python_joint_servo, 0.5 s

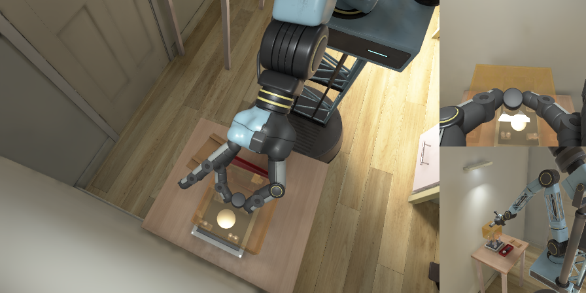R joints 27 19 28 131 4 -18 76, 743 10 320, 77 8 -63, 11 -99 0, 21, tips 0 -23 175, 30 105 172, 0 21 177, -30 99 175. Torso joints 535. Camera 839 55 783, -33 -26 -91, -51 86 -6
arm.servo_j([0.466, 0.325, 0.497, 2.280, 0.074, -0.306, 1.320])
arm.gripper.move(0.021)
arm.move_thumb(0.000, -0.023, 0.175)
arm.move_index(0.030, 0.105, 0.172)
arm.move_middle(0.000, 0.021, 0.177)
arm.move_ring(-0.030, 0.099, 0.175)
torso.move(0.535)

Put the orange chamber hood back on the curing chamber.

arm.servo_j([0.544, 0.363, 0.522, 2.251, -0.001, -0.301, 1.341])
arm.gripper.move(0.007)
arm.move_thumb(0.000, -0.003, 0.167)
arm.move_index(0.030, 0.108, 0.170)
arm.move_middle(0.000, -0.009, 0.163)
